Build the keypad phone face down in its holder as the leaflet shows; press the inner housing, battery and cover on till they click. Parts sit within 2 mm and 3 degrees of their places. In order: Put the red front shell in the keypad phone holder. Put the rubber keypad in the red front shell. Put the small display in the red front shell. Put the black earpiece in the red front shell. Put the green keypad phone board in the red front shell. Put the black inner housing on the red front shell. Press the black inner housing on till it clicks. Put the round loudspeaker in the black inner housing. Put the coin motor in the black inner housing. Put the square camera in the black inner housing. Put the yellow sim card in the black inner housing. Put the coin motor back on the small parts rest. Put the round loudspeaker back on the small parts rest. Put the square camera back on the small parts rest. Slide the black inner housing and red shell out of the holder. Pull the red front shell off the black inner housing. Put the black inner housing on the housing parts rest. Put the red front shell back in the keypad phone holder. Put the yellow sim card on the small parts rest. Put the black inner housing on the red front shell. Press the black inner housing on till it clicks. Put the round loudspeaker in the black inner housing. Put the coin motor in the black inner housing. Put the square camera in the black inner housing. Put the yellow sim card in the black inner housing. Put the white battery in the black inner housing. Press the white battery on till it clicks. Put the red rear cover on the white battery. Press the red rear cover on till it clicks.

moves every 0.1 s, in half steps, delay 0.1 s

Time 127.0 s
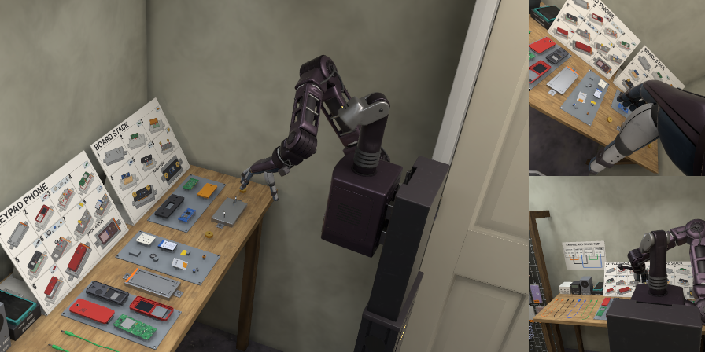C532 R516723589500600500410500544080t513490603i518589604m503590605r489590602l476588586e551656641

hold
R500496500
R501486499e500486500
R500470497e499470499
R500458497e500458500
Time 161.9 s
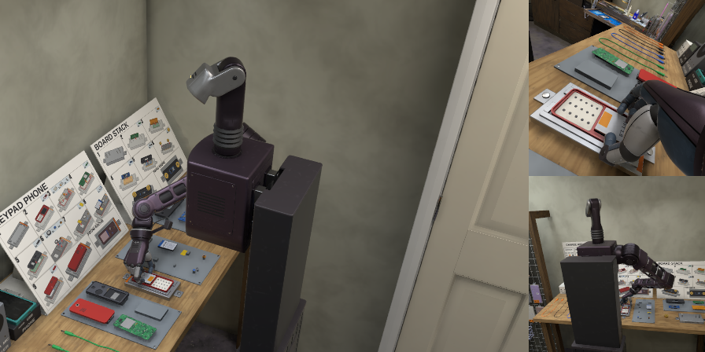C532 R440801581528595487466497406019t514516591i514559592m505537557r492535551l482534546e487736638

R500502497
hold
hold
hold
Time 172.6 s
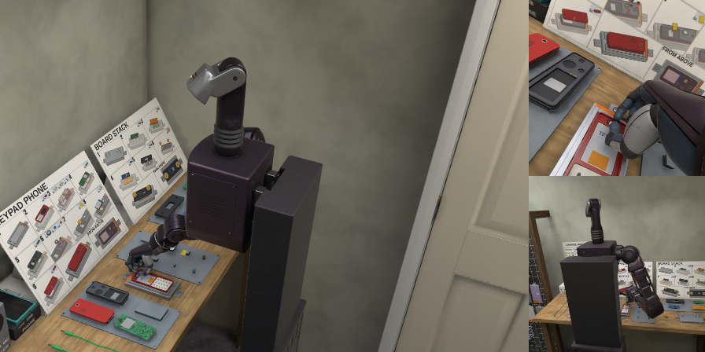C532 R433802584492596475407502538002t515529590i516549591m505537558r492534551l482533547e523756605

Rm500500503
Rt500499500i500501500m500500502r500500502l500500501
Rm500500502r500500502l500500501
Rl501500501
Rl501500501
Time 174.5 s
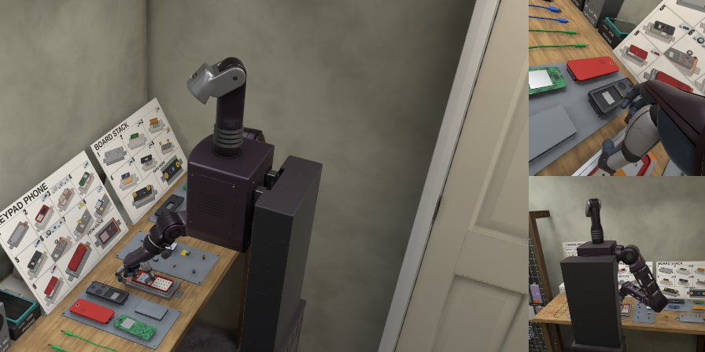C532 R435796568504599483401502485032t513509592i513571592m505537562r492534555l482533550e513754615

R503500458506464503500
R503500458506464503500
R503498458504464501500
R505500456503462503500
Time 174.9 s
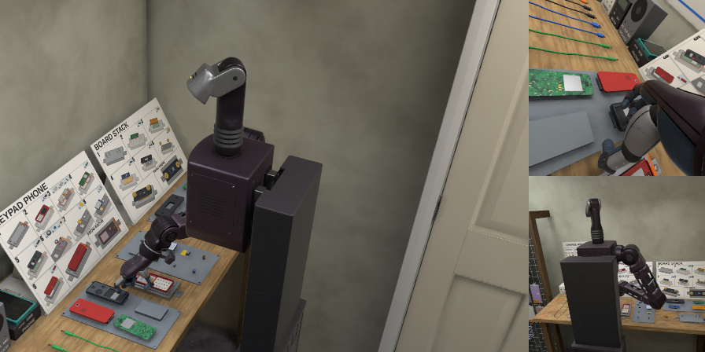C532 R436796559506599490409501459032t513509592i513571592m505537562r492534555l482533550e506755616

R505500456504462504500
R505500456504464504500
R505498456504464504500
R505500456504462504500
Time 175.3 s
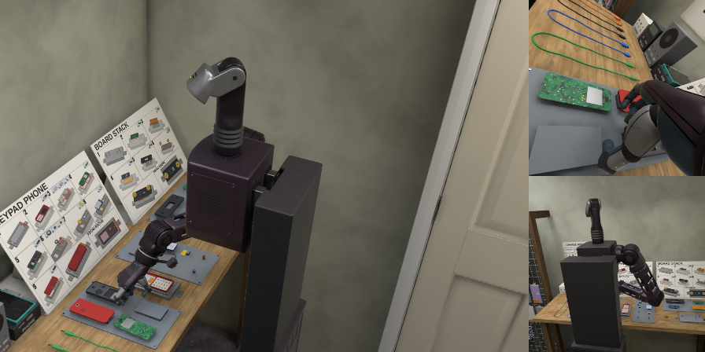C532 R437796549505600495426501432032t513509592i513571592m505537562r492534555l482533550e496755615

R503500458503464506500
R505500459503464506500
R503502460501464504500
R505506462501466504500
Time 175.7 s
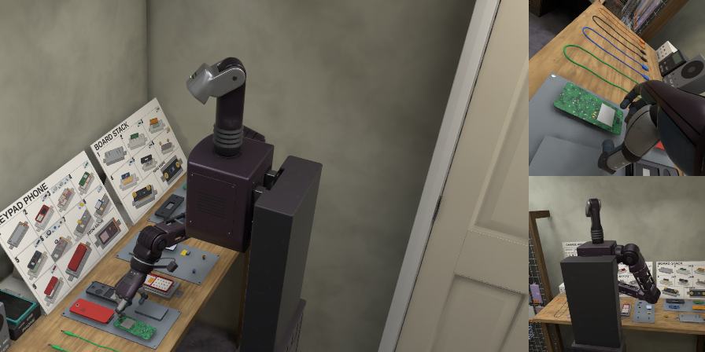C532 R438797540502600499448500415032t513509592i513571592m505537562r492534555l482533550e488755613

R503506472501474504500
R502504487
hold
hold
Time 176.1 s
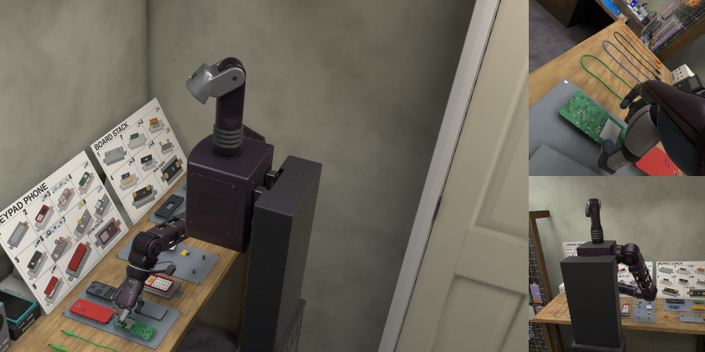C532 R438798536500600500461500408032t513509592i513571592m505537562r492534555l482533550e484754612

R506510494
R510520493501502499500
R510524493
R507524496500502500500
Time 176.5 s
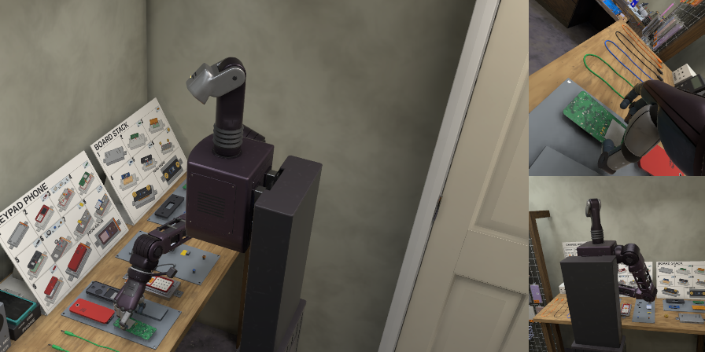C532 R439800536500600500461500408032t513509592i513571592m505537562r492534555l482533550e485755611

R503520497
R500516500
R499508499
hold
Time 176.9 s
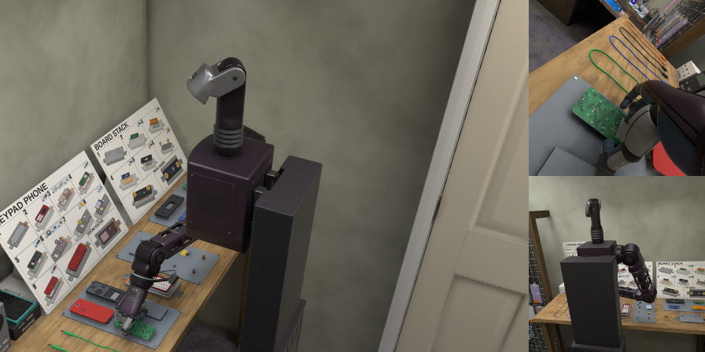C532 R440804535500600500460500408032t513509592i513571592m505537562r492534555l482533550e487756610

hold
Rt500504499i500495499
Rt500505499
hold
Rt501505499i501495500
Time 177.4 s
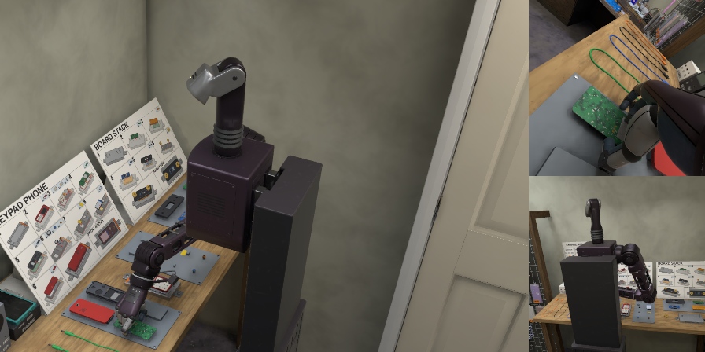C532 R440804535500600500460500408027t513512591i513566592m505537562r492534555l482533550e487756610

Ri501495500
Rt500501499i500498499
Rt500503499i501496498m500500498r500500498l500500499
Rm500500497l501500498
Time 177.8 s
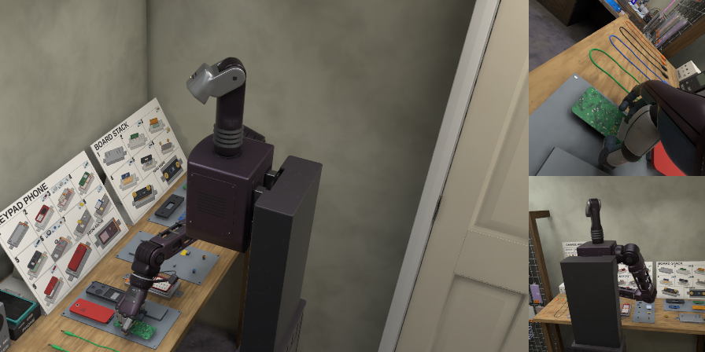C532 R440804535500600500460500408025t513513591i513565592m505537562r492534555l482533550e487756610

Rt500504500r500500498
Rm500500497r500500498l501500498
hold
Ri500496499m500500497r500500498l500500498
hold
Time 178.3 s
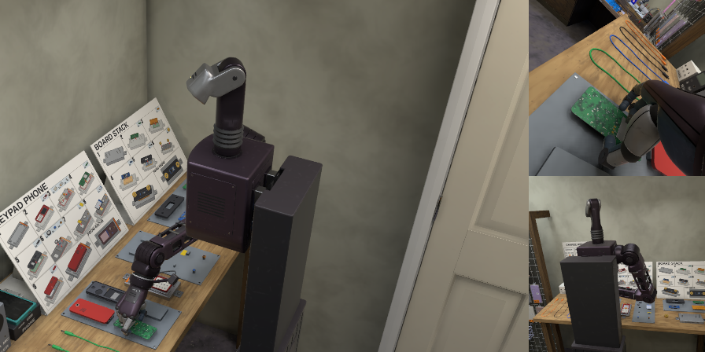C532 R440804535500600500460500408025t513513591i514565591m505537557r492534552l483533547e487756610

Rt500504499m500500498r500500498
R500492497
R500482500
R501470510r500501499l500501499
R501464524500498500500
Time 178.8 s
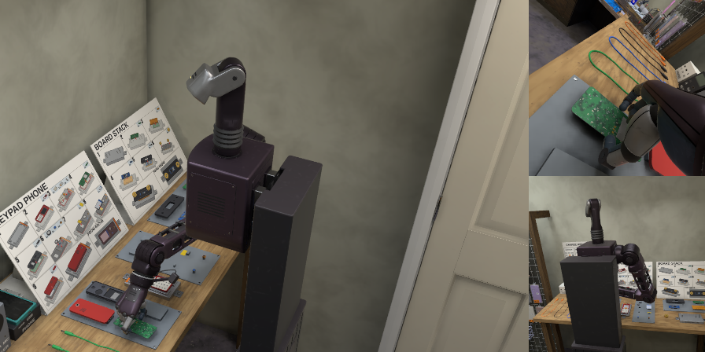C532 R440803535500600500460500408025t513513591i513565591m505537555r492534550l482533546e487755611

R504470550500496500500
R506480575
R508490591500496500500
R508496602500494500500
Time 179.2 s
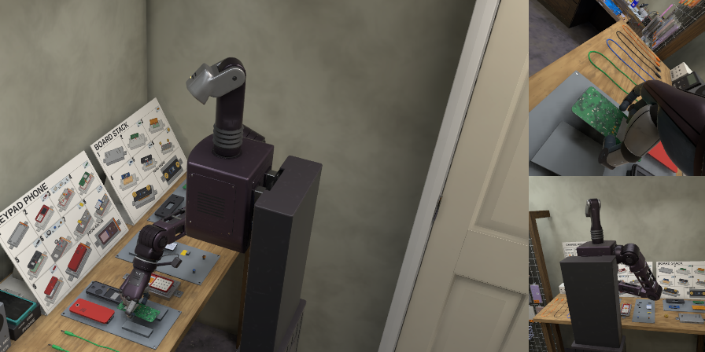C532 R441796546500600500461500408025t513513591i513565591m505537555r492535549l482534545e489751620

R509500606500494500500
R509502603
R508504588500496497500
R505506571
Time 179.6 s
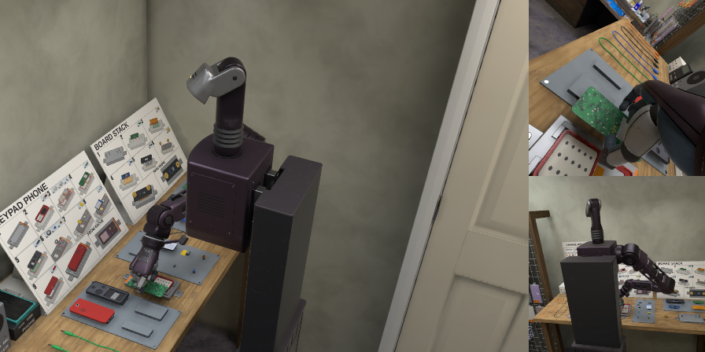C532 R444796571499600500465500406025t513513591i513565591m505537555r492535549l482534545e496736640

R502514545500498500500
R503520523
R503514506
R500506500501500499500
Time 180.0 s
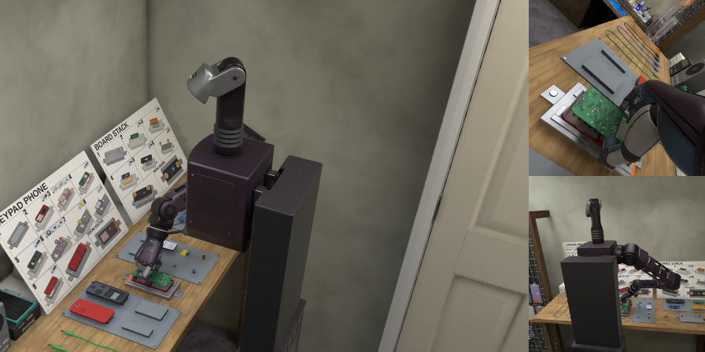C532 R445799580500600499466499406025t513513591i513565591m505537555r492535549l482534545e498733642

hold
hold
R500506497
R500512497501498501500
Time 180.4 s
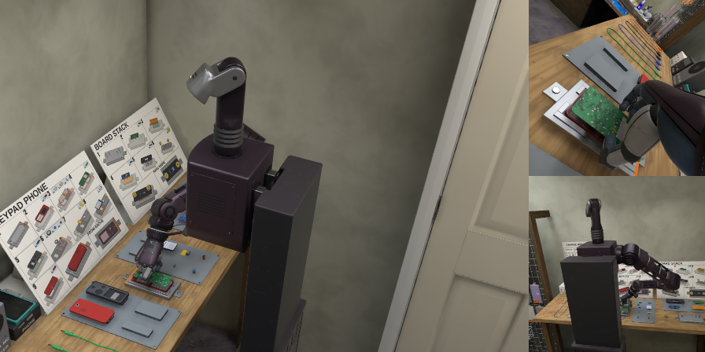C532 R445799580500600500466500406025t513513591i513565591m505537555r492535549l482534545e497733642

R499512496
R499508496
R500506497
hold
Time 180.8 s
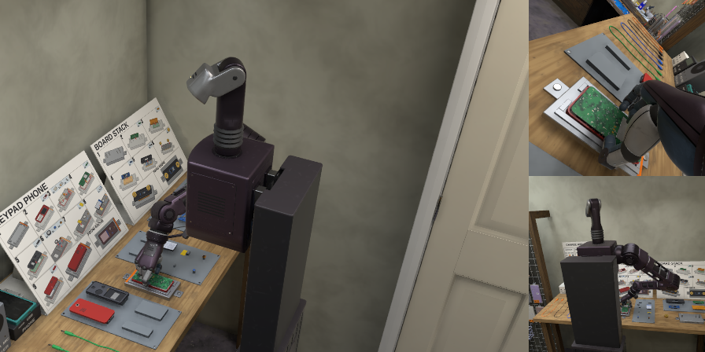C532 R444802579500600500467500406025t513513591i513565591m505537555r492535549l482534545e497735641

hold
R501498499
R501496499
hold
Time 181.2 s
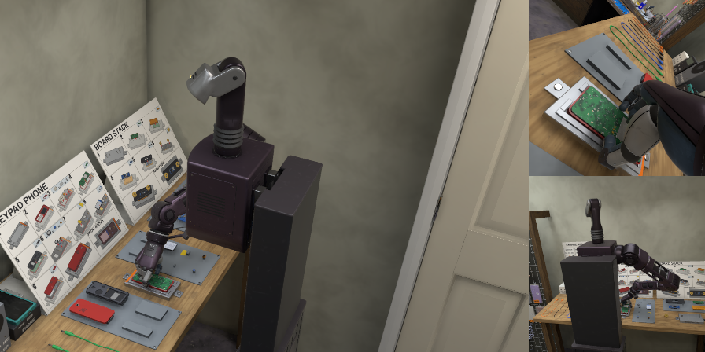C532 R445802579500600500467500405025t513513591i513565591m505537555r492535549l482534545e497734641

R499502499
hold
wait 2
Rt499502500i500498500
Rt500499500i500499500
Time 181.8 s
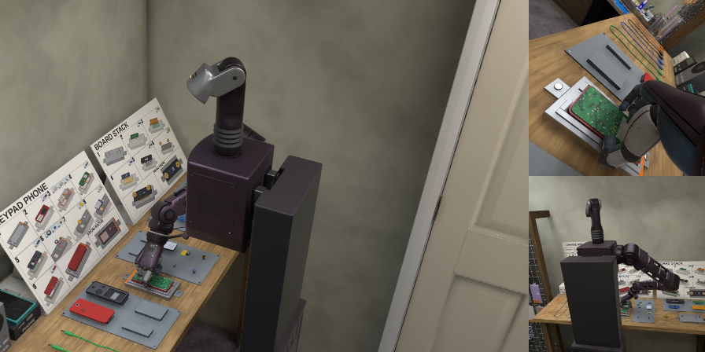C532 R445802579500600500467500406025t513513591i513565591m505537555r492535549l482534545e497735641

Rt499498500i500502500
Rt500496501i500504500
Rm500500502r500500502l500500501
Rm500500503
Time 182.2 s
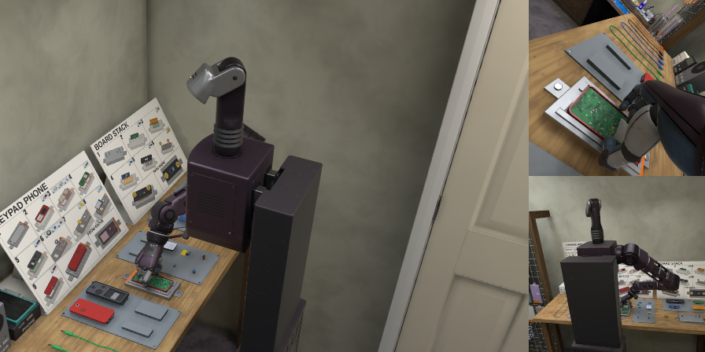C532 R445802579500600500467500406029t513511591i513568591m505537555r492535549l482534545e497735641

Rt500499500m500500503r500499502l500499502
Rm500500504r500499503l501499502
Rm500500504l501499502
Rl500499502
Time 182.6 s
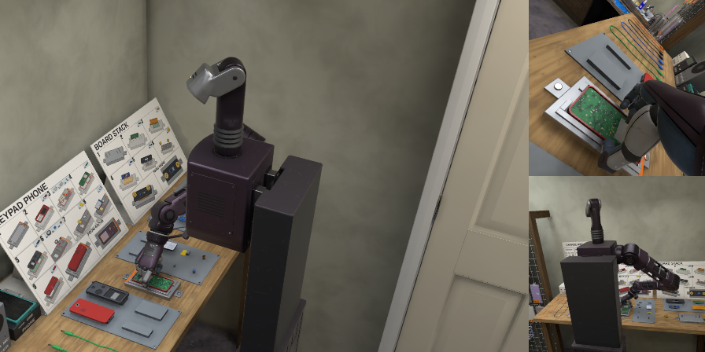C532 R445802579500600500467500406031t513509592i513569591m505537560r492534553l482533547e497735641

Rm500500502r500500502
Rl500500501
Rl500500501
R499492499t500497503i500504504
R496476496501500499500l500500501
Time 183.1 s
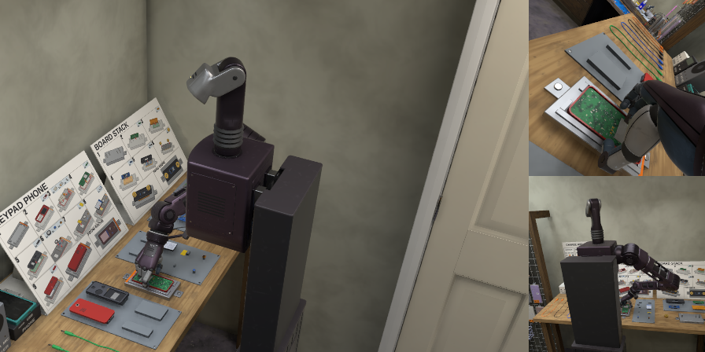C532 R445801579500600500467500405033t513508592i513570592m505537562r492534555l482532549e497734642

R477470489500502494500
R449476477497500489500
R425484464493500484500
R411492458493500482500
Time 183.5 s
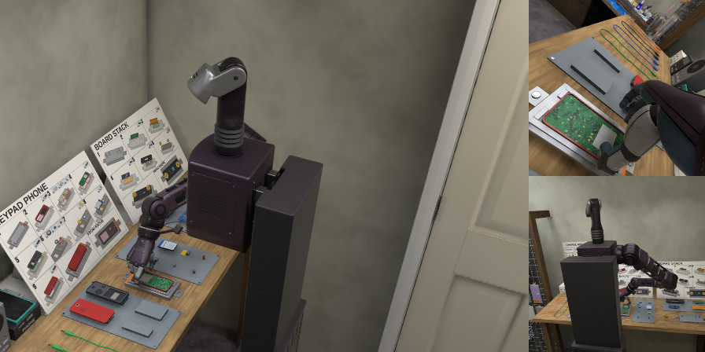C532 R435796575507600498467500406036t513506595i513573595m505537562r492534555l482532550e487736638

R410496457493500482500
R414498458493500482500
R428498464494500486500
R446498474496500490500
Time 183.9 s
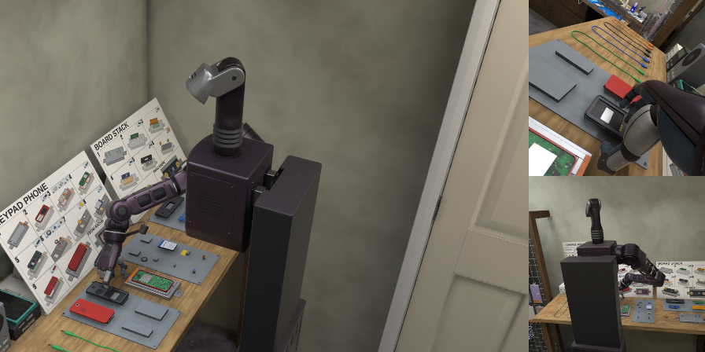C532 R418796567520598493467500406036t513506595i513573595m505537562r492534555l482532550e469739626

R468498484
R489498491500500497500
hold
hold
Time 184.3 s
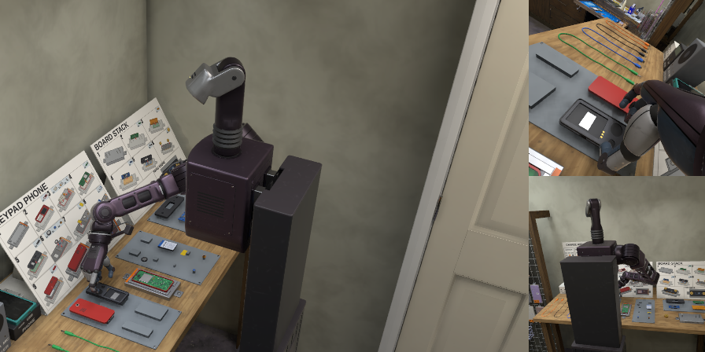C532 R414795565524597492467500405036t513506595i513573595m505537562r492534555l482532550e464739623

hold
hold
R506512497
R511522494
R511526494
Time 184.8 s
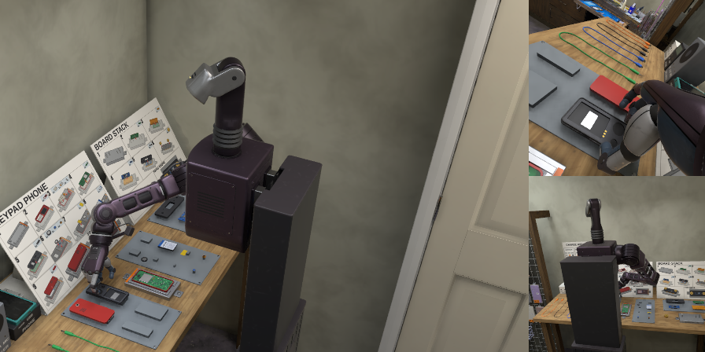C532 R415798564523597492467500405036t513506595i513573595m505537562r492534555l482532550e465740622

R509524494
R504520496
R500514497
R500508497
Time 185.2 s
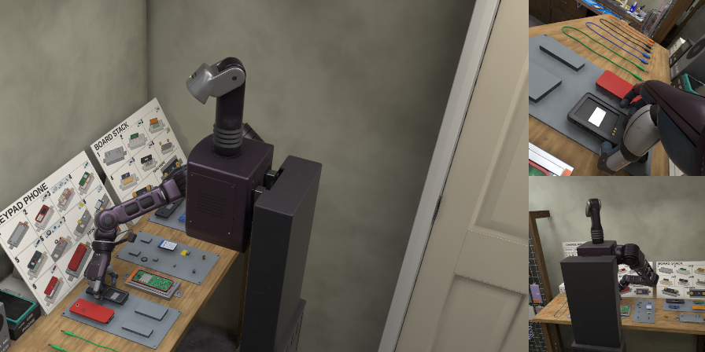C532 R416802564523597492467500405036t513506595i513573595m505537562r492534555l482532550e466741621

hold
R501500499
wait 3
Rt500504496i500495496
hold
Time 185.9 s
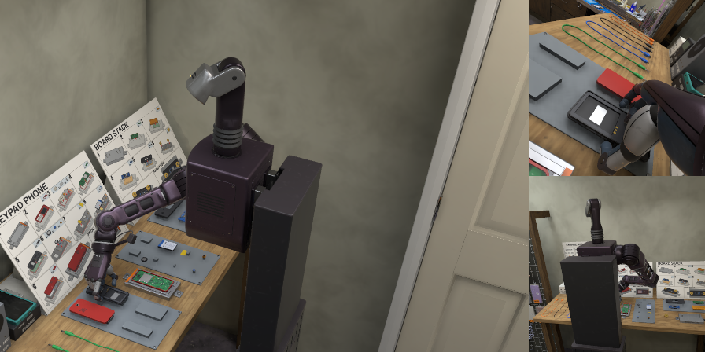C532 R416803564523597492467500405034t513507594i513572594m505537562r492534555l482532550e466741621

Rt500504497i500495497
Rt500504499i500496500
Rt500505499i500495500
Rt501505500i500499500
Rt500502500i500498500
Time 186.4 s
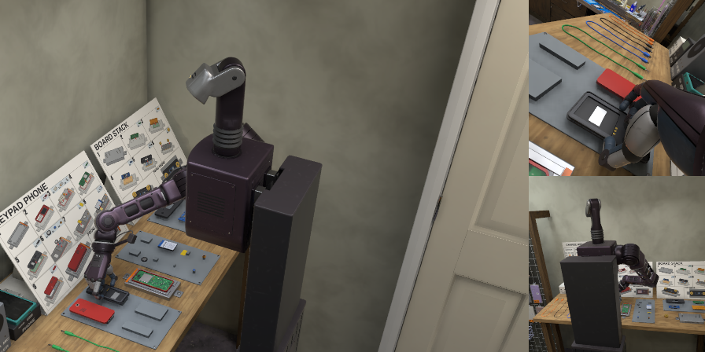C532 R416802564523597492467500405026t513512591i513567592m505537562r492534555l482532550e466741621

Rt500504500i501495499m500500498r500500498l500501498
Rt500504499m500500497l501500498
Rt500505499r500500497l501500498
Rm500500497l501500498
Rr500500498
Rm500500497r500500498l500500498
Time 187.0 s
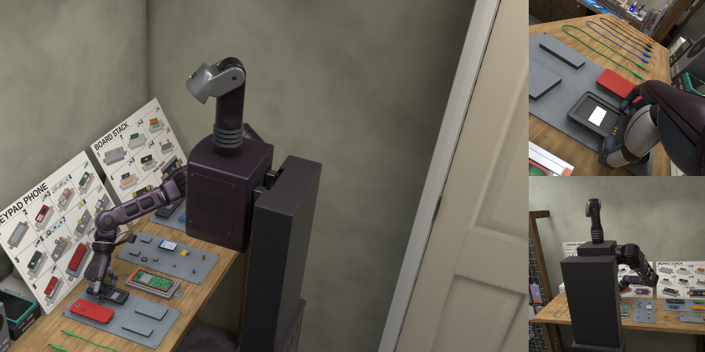C532 R416802564523597492467500406026t513512591i513566592m505537558r492534552l483533547e466741621

R500496497
R500488497
R506478500i500494499m500501498r499501499l500501499
R517470506
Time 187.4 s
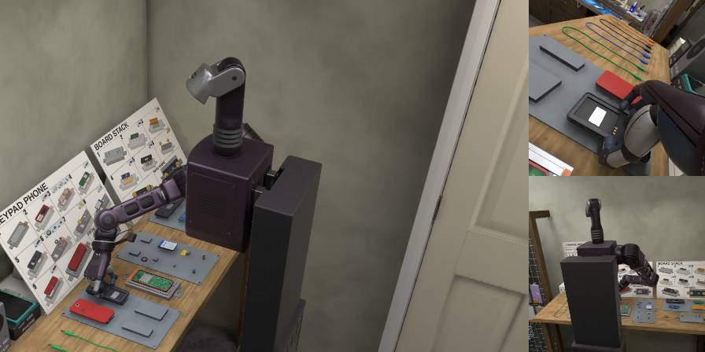C532 R416801564523597492467500405026t513513591i513566592m505537556r492534550l482533545e466741621

R534472517
R556482529i501494498m500500499r500501498l500501499
R573490537
R585496543
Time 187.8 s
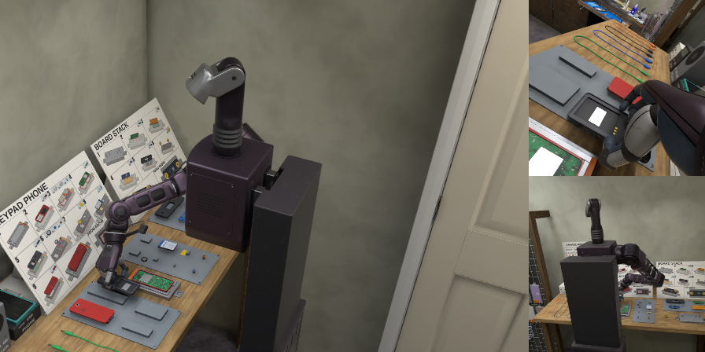C532 R427796570523597492467500406027t513512591i513566592m505538554r492535548l482534544e476739632

R585498543
R576500537
R554502526
R532506516
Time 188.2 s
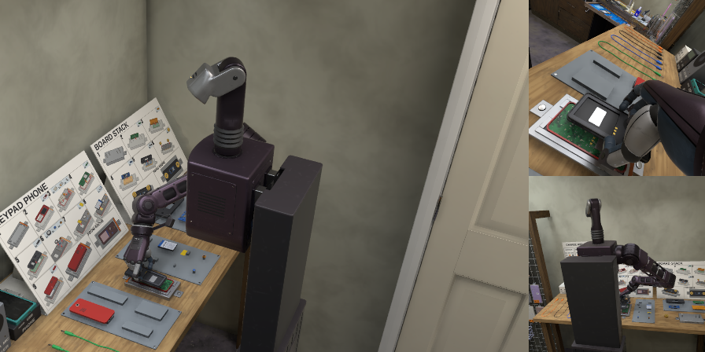C532 R443796579523597492467500406027t513512591i513566592m505538554r492535548l482535544e490735640

R516508507
hold
hold
hold
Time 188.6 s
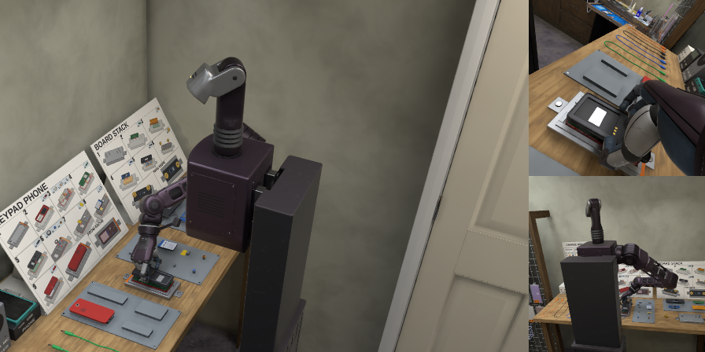C532 R445797580523597492467500406027t513512591i513566592m505538554r492535548l482535544e492734641

R500506497499500496500
R499514496496500493500
R499514496496500493500
R499512499499500496500
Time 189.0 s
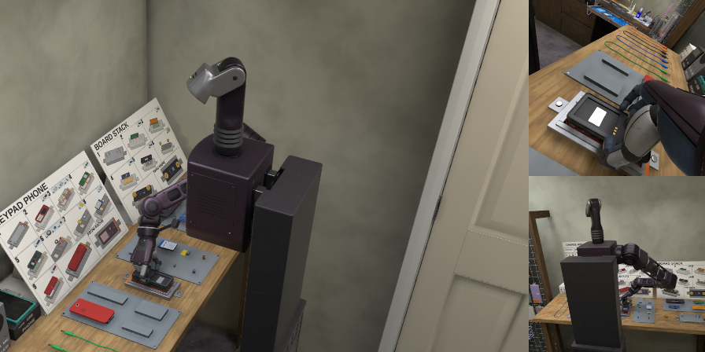C532 R445799579527596490467499406027t513512591i513566592m505538554r492535548l482535544e491736640

R499510499
R500506497
hold
hold
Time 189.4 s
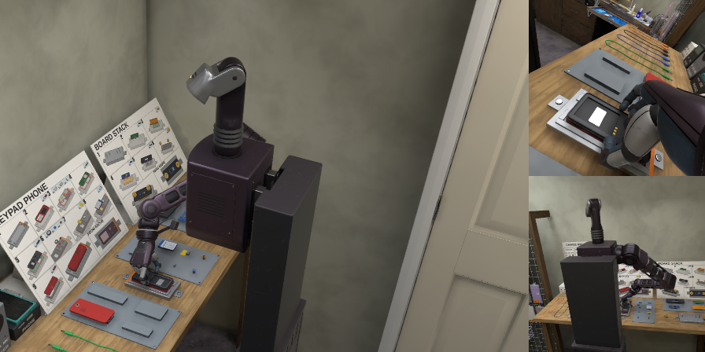C532 R445800579528596490467499405027t513512591i513566592m505538554r492535548l482535544e490736639

Rt500504499i501496499
Rt500501500i500499500
Rt499499500i500501500
Rt499496501i499503500
Rt500496502i500504501
Rt500497501m500500502r500500501l500500501
Ri500502501m500499505r500498503l500499503
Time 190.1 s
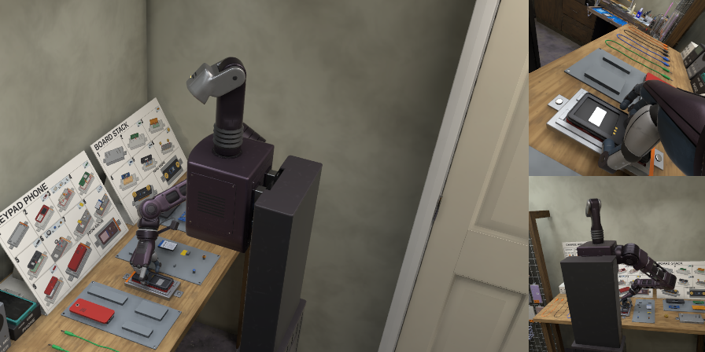C532 R445800579528596490467499405032t513509592i513570592m505538554r492535548l482535544e490736639

Rm500500505r500499505
Rm500500505l500500503
Rm500500504r500499502l500500502
Rr500500502
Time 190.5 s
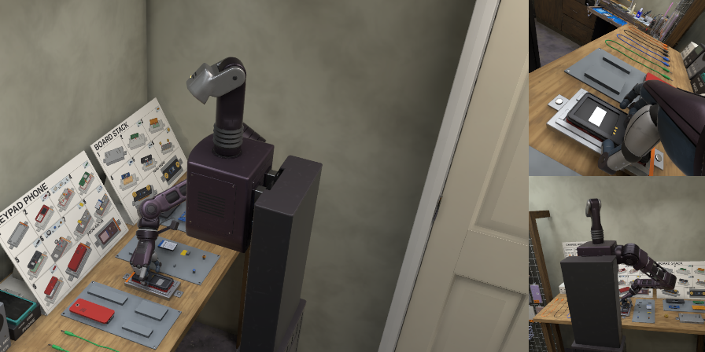C532 R445800579528596490467499405033t513508592i513571593m505537561r492534553l481534548e490736639

Rl500500501
R500486497
R500476497r500500501
R500482500r500500501l501500501
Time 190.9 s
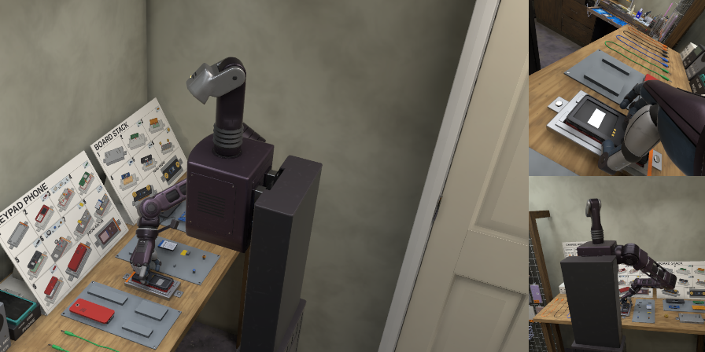C532 R445798579528596490467499406033t513508592i513571593m505537562r492534554l481534549e490736639

Rl501499501
hold
hold
R500502497501500504500t501510499i501488499
R500504497503500509500t501512498
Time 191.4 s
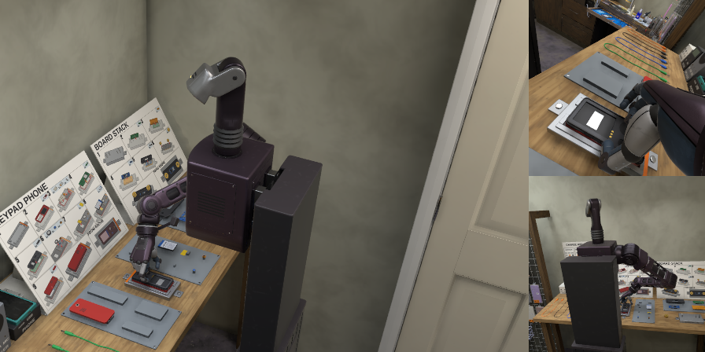C532 R445797579527596490467499405032t513508592i513570593m505537562r492534555l482533550e491735640

R501506499504500513500e508494506
R503506497507500518500t500501499i500496499
R500508497510500521500
R500510497510502521500t500499500i500499500
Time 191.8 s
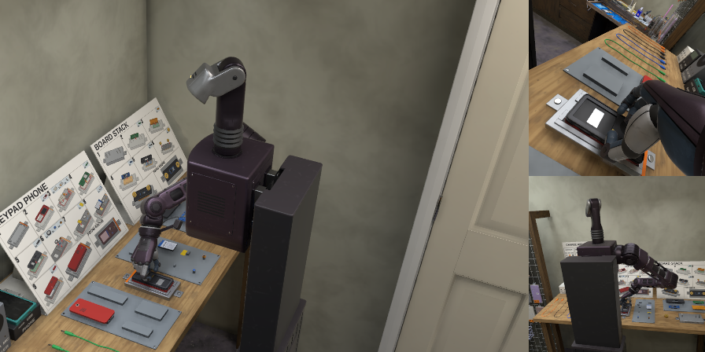C532 R445798579516598494467500405017t513518590i514558592m505537562r492534555l482533550e493734641

R501506496506502514500t501503500
R500502497t501502499i501497499
Rt501509497i502490496m500500498r500500498l500500499
Rt500503499i500497499m500499500r500501500l500500501
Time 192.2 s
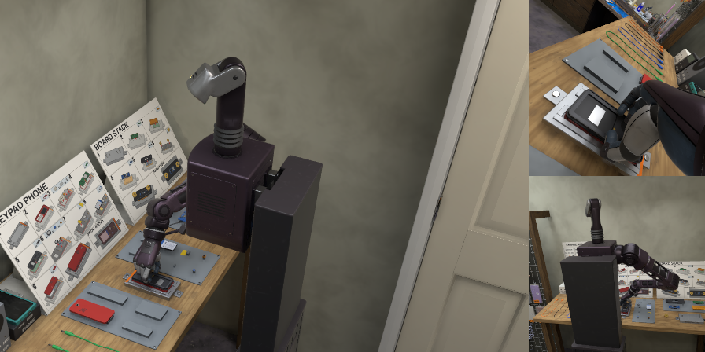C532 R445800579508600497467500406014t514520590i515556591m505537562r492534555l482533550e495734641

Rt500500501i499504501m500500501r500500501l500500501
R501506499
R501512499t500498501
R500514497
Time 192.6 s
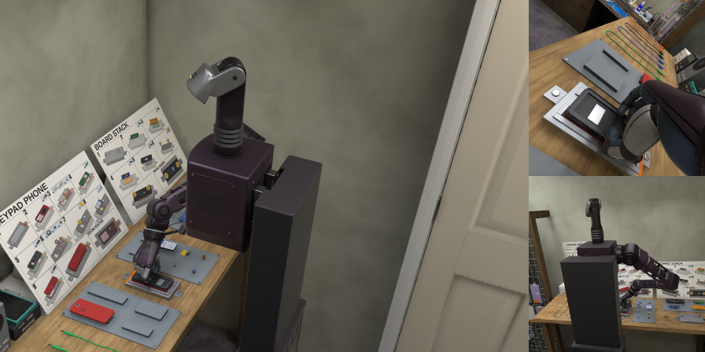C532 R445801580508600497467500406012t514522590i514557591m505537562r492534556l482533550e495735641

R500516497i500501501
hold
Rt500499502
Ri499502502
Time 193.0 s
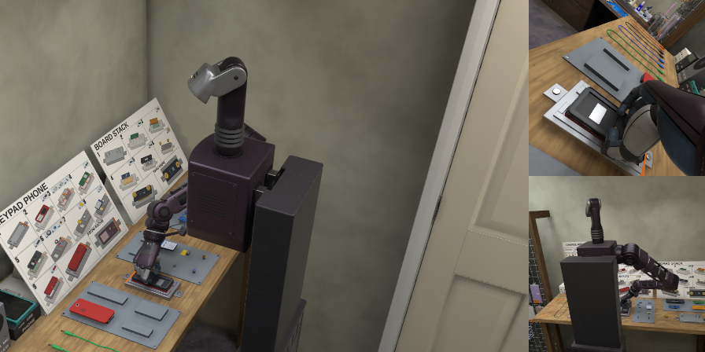C532 R444801579508600497467500406012t515522589i515556590m505537562r492534556l482533550e495735641

Rt499498502i499503502
Rt499498502
Ri499503502
R501510499t499496503i499505503
R500498500499504499500i499506503
R500486506499508499500i499507503
R497480517499520499500t499496502i499506501
